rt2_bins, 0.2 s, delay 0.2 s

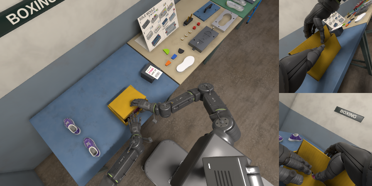R 504 -73 149, 44 32 -84, 86 13 50, 61, tips 12 2 105, 18 76 105, 3 76 105, -10 77 102, -23 77 91. L 428 -6 73, 7 -26 -96, -82 54 -21, 25, tips 47 -87 63, 23 -119 83, 4 -130 85, -15 -122 82, -33 -103 72. Base. Camera 303 137 1084, 25 -30 -92, -76 -64 1

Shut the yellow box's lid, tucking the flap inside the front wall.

0 126 127 126 129 128 129 31 128 128 128 128 128 128 128 130 128 128 128 128 128 128 128 120 141 137 128 128 129 177 128 128 128 128 127 127 128 128 128 128 128 128 128 128 128 128 128 128
